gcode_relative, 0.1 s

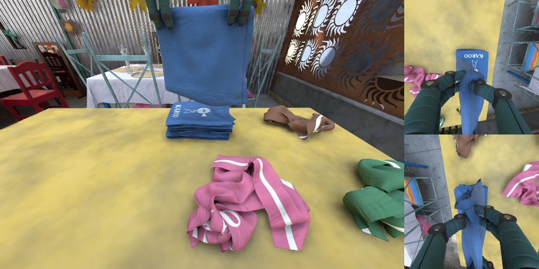R 566 -70 1101, 19 1 -98, -98 0 -19, 2, tips 0 -6 145, 12 11 147, -12 14 145. L 566 78 1095, 19 0 -98, 98 0 19, 0, tips 0 -1 143, 12 -17 146, -12 -19 145. Base. Head 0 35. Camera 196 0 1058, 82 0 -57, 0 -100 0

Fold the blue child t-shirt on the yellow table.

T1 G91 G1 X-3.6 Y0.3 Z0.9 A0.0 B0.0 C0.0 S0.4
T2 G91 G1 X-2.9 Y0.1 Z0.8 A0.0 B0.1 C-0.2 S0.0
